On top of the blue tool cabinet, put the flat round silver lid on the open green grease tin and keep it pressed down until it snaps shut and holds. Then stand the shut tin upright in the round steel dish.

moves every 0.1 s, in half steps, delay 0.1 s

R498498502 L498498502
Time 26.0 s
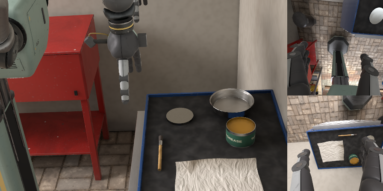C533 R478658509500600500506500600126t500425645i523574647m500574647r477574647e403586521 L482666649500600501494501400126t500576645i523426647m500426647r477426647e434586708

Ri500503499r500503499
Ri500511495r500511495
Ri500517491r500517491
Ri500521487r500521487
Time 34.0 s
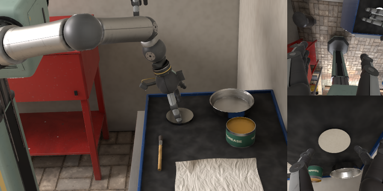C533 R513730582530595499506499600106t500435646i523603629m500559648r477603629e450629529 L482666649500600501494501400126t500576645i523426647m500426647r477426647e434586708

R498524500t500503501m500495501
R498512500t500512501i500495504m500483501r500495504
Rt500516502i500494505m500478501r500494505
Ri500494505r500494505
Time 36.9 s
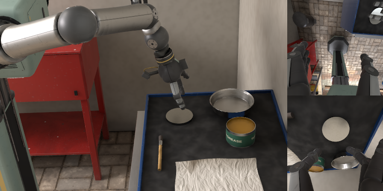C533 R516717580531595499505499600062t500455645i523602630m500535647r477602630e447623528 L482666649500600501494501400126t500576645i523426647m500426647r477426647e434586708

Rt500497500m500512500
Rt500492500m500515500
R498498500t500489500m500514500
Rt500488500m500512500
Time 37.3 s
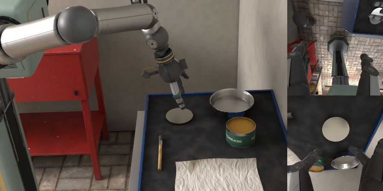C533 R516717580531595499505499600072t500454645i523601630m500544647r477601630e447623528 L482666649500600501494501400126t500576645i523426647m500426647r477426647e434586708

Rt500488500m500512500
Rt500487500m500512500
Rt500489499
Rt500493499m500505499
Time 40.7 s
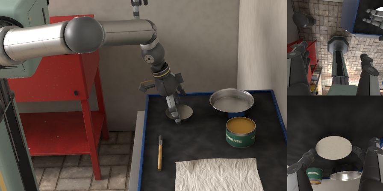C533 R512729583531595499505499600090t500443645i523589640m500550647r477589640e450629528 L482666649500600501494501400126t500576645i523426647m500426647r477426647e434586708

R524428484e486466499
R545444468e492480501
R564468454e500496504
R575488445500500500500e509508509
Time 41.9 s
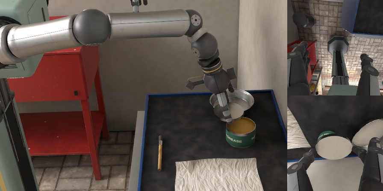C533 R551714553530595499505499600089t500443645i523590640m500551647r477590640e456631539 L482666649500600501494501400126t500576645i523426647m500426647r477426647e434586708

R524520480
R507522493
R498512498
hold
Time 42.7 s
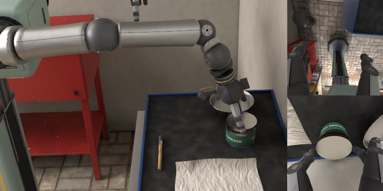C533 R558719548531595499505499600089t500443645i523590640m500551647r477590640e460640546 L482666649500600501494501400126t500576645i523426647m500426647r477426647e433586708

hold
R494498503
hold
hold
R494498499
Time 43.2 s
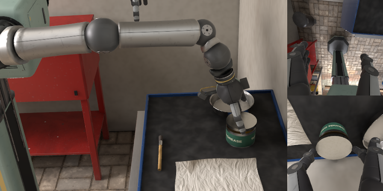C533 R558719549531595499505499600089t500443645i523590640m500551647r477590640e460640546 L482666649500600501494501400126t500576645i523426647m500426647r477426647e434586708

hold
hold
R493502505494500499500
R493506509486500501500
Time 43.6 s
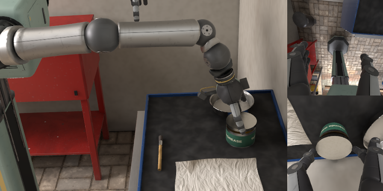C533 R558719548531595499506499600089t500443645i523590640m500551647r477590640e460640546 L482666649500600501494501400126t500576645i523426647m500426647r477426647e434586708

R493508509486500501500
R496506504490500499500
R494504499496500500500
R494502495
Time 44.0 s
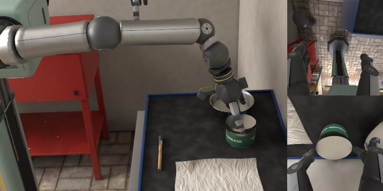C533 R558721550531595491505508600089t500443645i523590640m500551647r477590640e461640549 L482666649500600501494501400126t500576645i523426647m500426647r477426647e434586708

R495500493504500500500
R494500495506500499500
R494502495508500499500t500505500
R494504497510500499500
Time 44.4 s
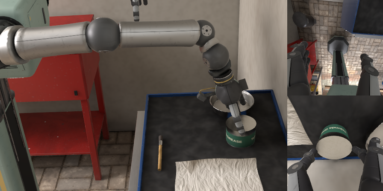C533 R558721549531595494505505600088t500444645i523590640m500550647r477590640e460640548 L482666649500600501494501400126t500576645i523426647m500426647r477426647e434586708

Rm500493500
R496504500
hold
hold
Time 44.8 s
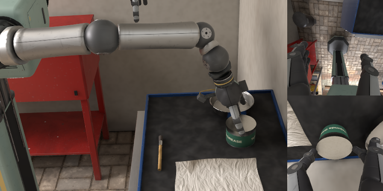C533 R558722548531595497505501600089t500445645i523590640m500551647r477590640e460641545 L482666649500600501494501400126t500576645i523426647m500426647r477426647e434586708

R494500501t500503500i500503498m500494500r500503498
R494498499t500501500i500501499m500498500r500501499
Rt500499500i500499500m500501500r500499500
R496498500502500500500i500499501r500499501
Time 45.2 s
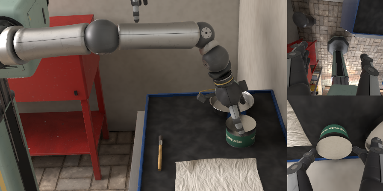C533 R558721548531595497505501600089t500444645i523590639m500552646r477590639e460641545 L482666649500600501494501400126t500576645i523426647m500426647r477426647e434586708

Rt500499500m500501500
Rt500498500
Rt500496500i500499501m500503500r500499501
Rt500493500i500504497m500507500r500504497
Ri500508494m500507500r500508494
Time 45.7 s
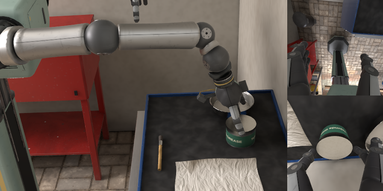C533 R558721548531595498505501600093t500442645i523590640m500554646r477590640e460641545 L482666649500600501494501400126t500576645i523426647m500426647r477426647e434586708

Rt500497500i500506496r500506496
Ri500510492r500510492
hold
Ri500506495r500506495
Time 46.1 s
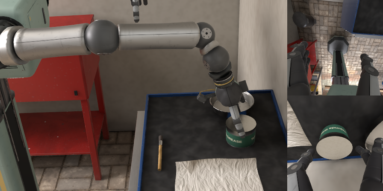C533 R558721548531595498505501600104t500438645i523596635m500560646r477596635e460641545 L482666649500600501494501400126t500576645i523426647m500426647r477426647e434586708

hold
R496500502
R496506502502500500500i500501499r500501499
R496508500t500504500m500497500
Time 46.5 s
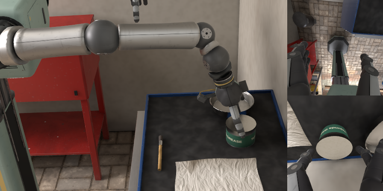C533 R558722548531595498505500600105t500438645i523602630m500560646r477602630e460641545 L482666649500600501494501400126t500576645i523426647m500426647r477426647e434586708

R496504500t500506500m500495500
Rm500495500
Rm500494500
Rm500494500
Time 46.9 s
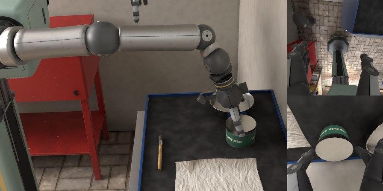C533 R558723548531595499505500600096t500442645i523601631m500556646r477601631e460642545 L482666649500600501494501400126t500576645i523426647m500426647r477426647e434586708

Rt500498500m500494500
Rm500499500
Rt500503501i500501499m500494501r500501499
Rt500507501i500498501m500489501r500498501
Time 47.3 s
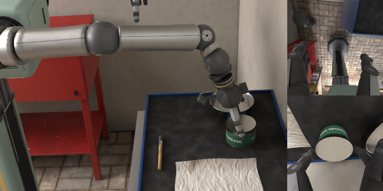C533 R558723548531595499505500600094t500441645i523601631m500552646r477601631e460642545 L482666649500600501494501400126t500576645i523426647m500426647r477426647e434586708

Rt500510501i500495504m500485500r500495504
R494496499i500493506r500493506
R494492499t500510501i500494504m500484500r500494504
R496490500502496500500i500496503r500496503
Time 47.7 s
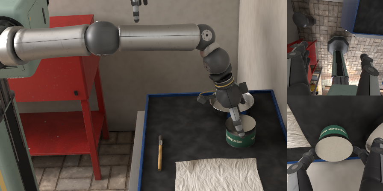C533 R558723548531595499505500600090t500443645i523593637m500550647r477593637e460642545 L482666649500600501494501400126t500576645i523426647m500426647r477426647e434586708

R496492500502486500500t500511501i500497502r500497502
R494496499500480500500i500495503r500495503
Ri500497502r500497502
R494498501500496500500i500497502r500497502
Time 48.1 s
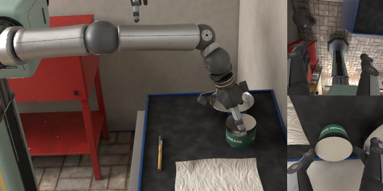C533 R558722548531595502496499600089t500443645i523588641m500550647r477588641e460641544 L482666649500600501494501400126t500576645i523426647m500426647r477426647e434586708

Ri500497502r500497502
Ri500499501r500499501
R496498502498500500500
R495500506492500503500
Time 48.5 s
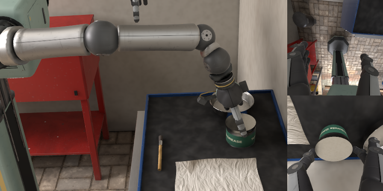C533 R558722548530595502495499600089t500443645i523586642m500550647r477586642e460641544 L482666649500600501494501400126t500576645i523426647m500426647r477426647e434586708

R497498510486500505500i500502499r500502499
R497500510486500503500
hold
R494500497496502500500
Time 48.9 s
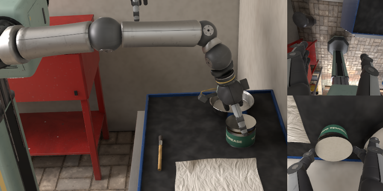C533 R558722549528596494494508600089t500443645i523588641m500550647r477588641e461642551 L482666649500600501494501400126t500576645i523426647m500426647r477426647e434586708

R495500493500502500500
R494502495504500500500
R494502497508500499500
R494502497510500499500
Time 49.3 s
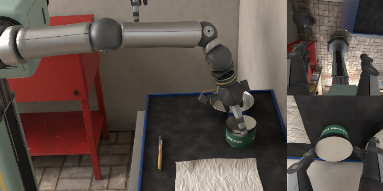C533 R558723548528596495495506600089t500443645i523588641m500550647r477588641e462643552 L482666649500600501494501400126t500576645i523426647m500426647r477426647e434586708

R494502497508500501500
R494502499504500500500
hold
hold
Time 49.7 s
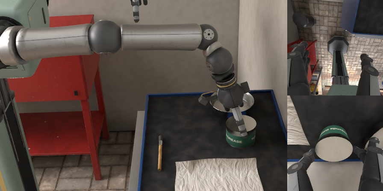C533 R558723548528596500495501600089t500443645i523588641m500550647r477588641e461643550 L482666649500600501494501400126t500576645i523426647m500426647r477426647e434586708

hold
hold
R494496497504500502500
R494490499504498504500
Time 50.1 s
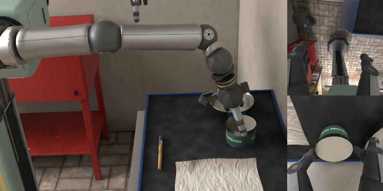C533 R558723548528596500495501600089t500443645i523588641m500550647r477588641e461643550 L482666649500600501494501400126t500576645i523426647m500426647r477426647e434586708

R493490505496490502500
R493492509490482499500
R491496505490486497500
R492502501492494497500
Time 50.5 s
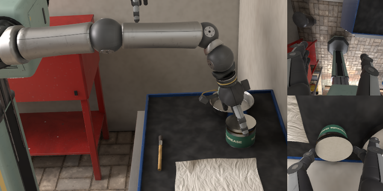C533 R558722549527596499487505599089t500443645i523588641m500550647r477588641e462643552 L482666649500600501494501400126t500576645i523426647m500426647r477426647e434586708

R494502497496500500500
R496500498
R496500498502500500500
R494502497506500501500
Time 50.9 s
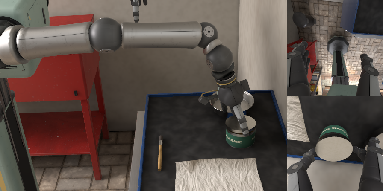C533 R558722548527596497486507599089t500443645i523588641m500550647r477588641e462643552 L482666649500600501494501400126t500576645i523426647m500426647r477426647e434586708

R494502497510500501500
R494502497510500501500
hold
R494502499502500500500
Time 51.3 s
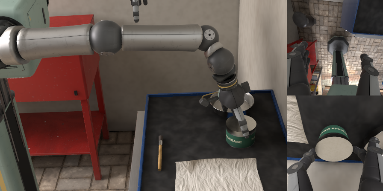C533 R558723548526596503486501599089t500443645i523588641m500550647r477588641e462644551 L482666649500600501494501400126t500576645i523426647m500426647r477426647e434586708

hold
hold
R492496499
R492492499500498500500
R492492501496490500500
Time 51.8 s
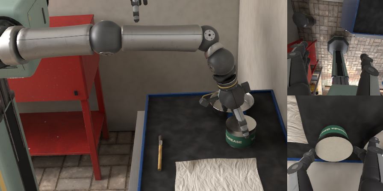C533 R558723548526596504486500599089t500443645i523588641m500550647r477588641e462644551 L482666649500600501494501400126t500576645i523426647m500426647r477426647e434586708

R491494505490482497500
R493498505488486497500
R494500503492496497500
R494500501
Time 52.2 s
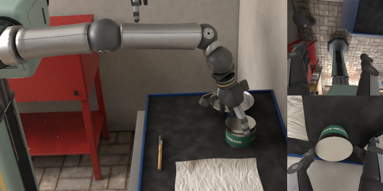C533 R558722548527596501477506597089t500443645i523588641m500550647r477588641e461642550 L482666649500600501494501400126t500576645i523426647m500426647r477426647e434586708

R496500496e505518516
R496500496502500500500
R494502497506500503500
R494504497508500503500
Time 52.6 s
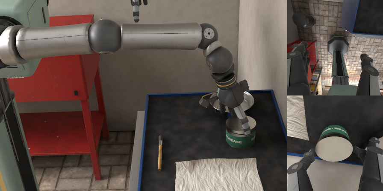C533 R558723548527596500477507597089t500443645i523588641m500550647r477588641e461643550 L482666649500600501494501400126t500576645i523426647m500426647r477426647e434586708

R494504497508500501500
R494504499506500501500
hold
hold
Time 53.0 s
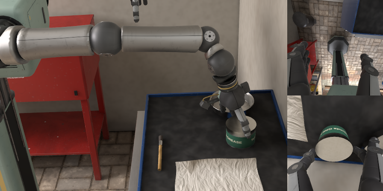C533 R558723547526596505477501597089t500443645i523588641m500550647r477588641e462645551 L482666649500600501494501400126t500576645i523426647m500426647r477426647e434586708

hold
R492496501
R492492499502498500500
R492492501496490500500
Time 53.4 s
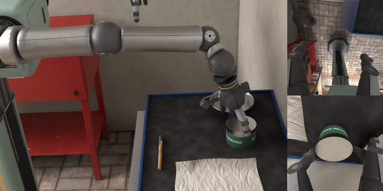C533 R558723547526596506477501597089t500443645i523588641m500550647r477588641e462645551 L482666649500600501494501400126t500576645i523426647m500426647r477426647e434586708

R491492505490482497500
R491496507490486497500
R492500503492496497500
R494504499
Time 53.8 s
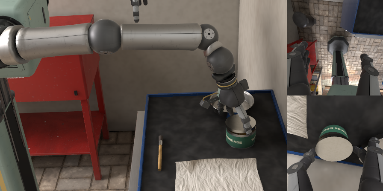C533 R558722548527596503468506594089t500443645i523588641m500550647r477588641e461643550 L482666649500600501494501400126t500576645i523426647m500426647r477426647e434586708

R496502496
R496500496502500500500
R496500498506500501500
R494502497508500503500
